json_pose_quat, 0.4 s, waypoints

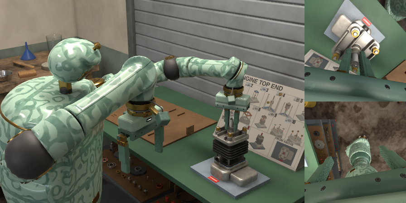R 400 -232 345, 0 0 -100, -44 -90 0, 110. L 581 267 208, 0 -1 -100, -97 23 0, 20. Base. Camera 647 -1035 833, -24 89 -38, 97 25 -3
{"right": {"position": [0.400, -0.232, 0.345], "rotation": [0.000, 0.974, -0.226, 0.000], "gripper": 0.110}, "left": {"position": [0.581, 0.267, 0.208], "rotation": [0.004, 0.621, -0.784, 0.002], "gripper": 0.020}, "base": [0.000, 0.000, 0.000]}

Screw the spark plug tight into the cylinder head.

{"right": {"position": [0.400, -0.231, 0.346]}, "left": {"position": [0.582, 0.268, 0.209], "rotation": [0.002, 0.289, -0.957, 0.004], "gripper": 0.000}}
